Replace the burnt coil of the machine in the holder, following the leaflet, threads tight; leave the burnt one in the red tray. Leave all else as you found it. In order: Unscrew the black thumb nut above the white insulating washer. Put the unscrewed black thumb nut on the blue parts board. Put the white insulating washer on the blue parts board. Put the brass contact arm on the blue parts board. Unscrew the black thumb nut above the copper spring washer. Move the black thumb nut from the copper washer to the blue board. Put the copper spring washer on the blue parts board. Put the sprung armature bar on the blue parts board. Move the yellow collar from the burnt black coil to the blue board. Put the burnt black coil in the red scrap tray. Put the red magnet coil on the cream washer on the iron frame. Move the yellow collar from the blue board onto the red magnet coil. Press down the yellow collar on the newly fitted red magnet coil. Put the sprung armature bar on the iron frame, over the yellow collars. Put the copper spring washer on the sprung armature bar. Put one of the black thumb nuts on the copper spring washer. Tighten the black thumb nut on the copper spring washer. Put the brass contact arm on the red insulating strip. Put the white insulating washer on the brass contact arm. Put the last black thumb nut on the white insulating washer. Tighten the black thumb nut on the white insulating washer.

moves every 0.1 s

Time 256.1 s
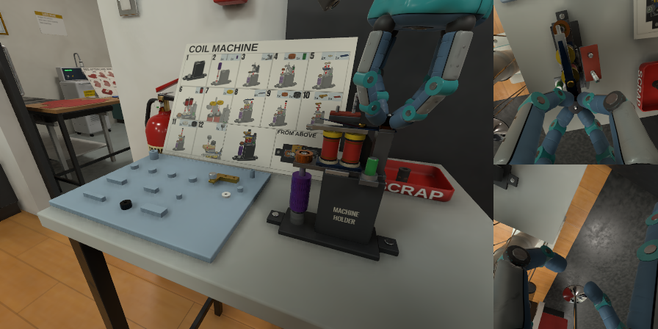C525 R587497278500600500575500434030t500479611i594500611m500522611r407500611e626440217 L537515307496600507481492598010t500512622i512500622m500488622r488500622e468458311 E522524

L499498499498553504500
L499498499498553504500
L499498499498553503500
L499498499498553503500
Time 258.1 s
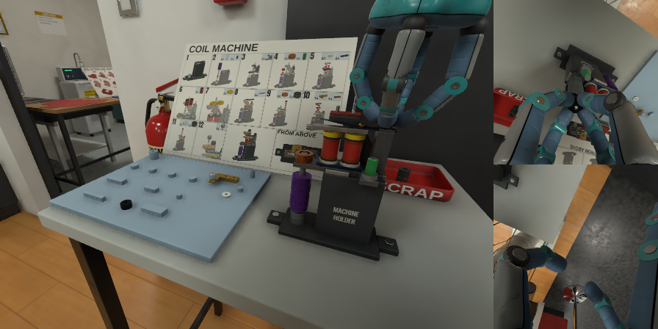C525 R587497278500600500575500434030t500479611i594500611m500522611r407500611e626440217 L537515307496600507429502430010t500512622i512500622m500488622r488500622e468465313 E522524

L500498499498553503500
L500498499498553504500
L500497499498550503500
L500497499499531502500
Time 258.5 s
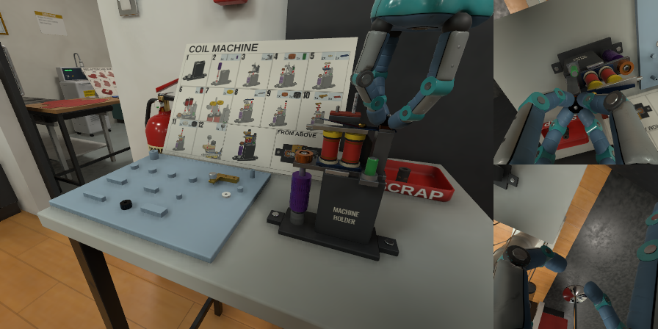C525 R587497278500600500575500434030t500479611i594500611m500522611r407500611e626440217 L537515307496600507400496496010t500512622i512500622m500488622r488500622e468466313 E522524

L500497499500511500500
hold
L500498499500500500500
Lt500494497i490500495m500510495r511500495
L500497499500499500500t500498499i496500498m500504498r504500498
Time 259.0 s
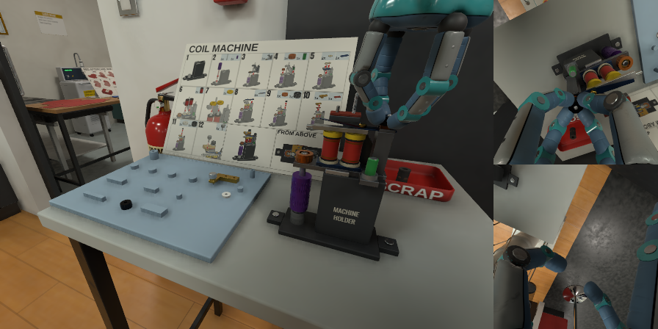C525 R587497278500600500575500434030t500479611i594500611m500522611r407500611e626440217 L537515307496600507400496500010t500512622i512500622m500488622r488500622e468466313 E522524

L500497499500498500500t500501500i501500500m500499500r499500500
L500497499501497500500t500502500i502500500m500498500r498500500
L500497499501495500500t500502500i503500500m500497500r497500500
L500496499500493500500
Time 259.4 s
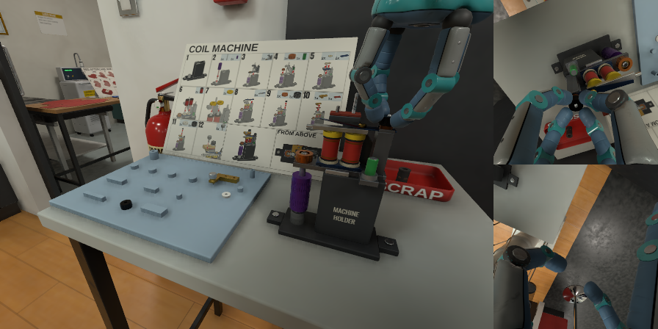C525 R587497278500600500575500434030t500479611i594500611m500522611r407500611e626440217 L537514307495600508400496494015t500515623i514500622m500485622r485500623e468466312 E522524

L499494499500491499500i501500500
L499493499501486499500t500502500i502500500
L499493499501480499500m500498500r498500500
L500495499501467498500t500502501i502500501m500498501
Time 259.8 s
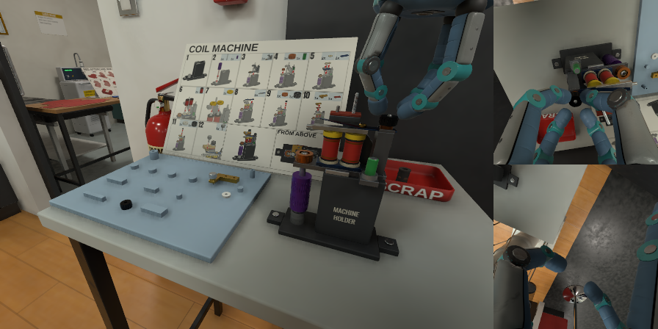C525 R587497278500600500575500434030t500479611i594500611m500522611r407500611e626440217 L537512307495600507403497475018t500516623i516500622m500484622r484500623e468464312 E522524

L500497500502454497500t500502501
L499498500503448497500
L499498499503447496500i501500500
L499499499502447496500
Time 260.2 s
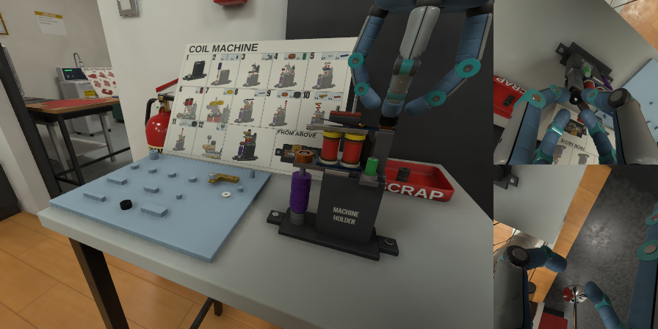C525 R587497278500600500575500434030t500479611i594500611m500522611r407500611e626440217 L537511307496600508446504416022t500518623i517500623m500482623r483500623e468463312 E522524

L499499499502447496500
L500499499502447497500
L500499499502447497500
L500498499503447497500
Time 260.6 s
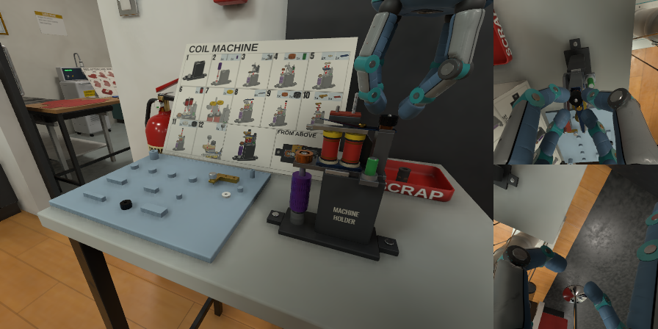C525 R587497278500600500575500434030t500479611i594500611m500522611r407500611e626440217 L537512307495600507523508403022t500518623i518500623m500482623r483500623e468462312 E522524

L499498499503447496500
L499499499502447496500
L499499499502447496500
L500498499503447497500
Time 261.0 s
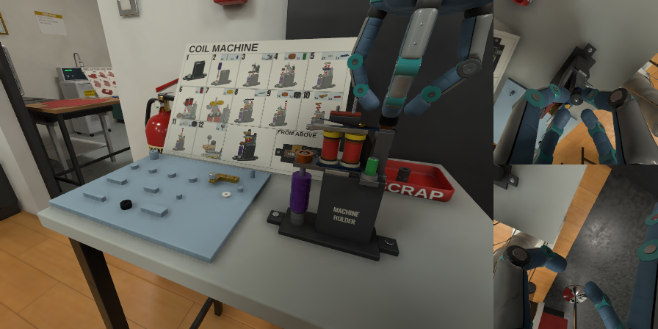C525 R587497278500600500575500434030t500479611i594500611m500522611r407500611e626440217 L537512307496600507586507449022t500518623i518500623m500482623r483500623e468460312 E522524

L500498499503447497500
L500499499502447496500
L499499499502447496500
L499499499502447497500
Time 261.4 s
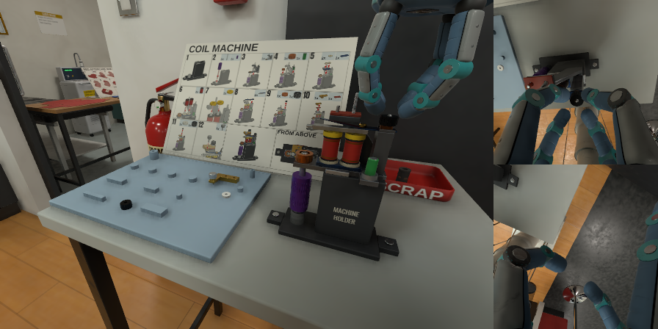C525 R587497278500600500575500434030t500479611i594500611m500522611r407500611e626440217 L537512307496600507593501536022t500518623i518500623m500482623r483500623e468458311 E522524

L500498499502448497500
L500498499503447497500
L500499500503447497500
L500499500502447496500
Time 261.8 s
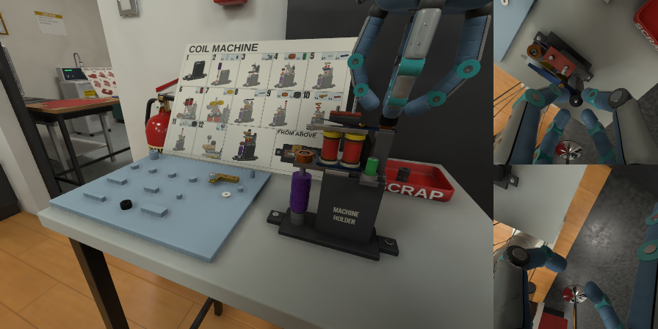C525 R587497278500600500575500434030t500479611i594500611m500522611r407500611e626440217 L537512307495600507539495592022t500518623i518500623m500482623r483500623e468456311 E522524

L499499499502447496500
L499498499503447497500
L500498499503447497500
L500499499502447496500
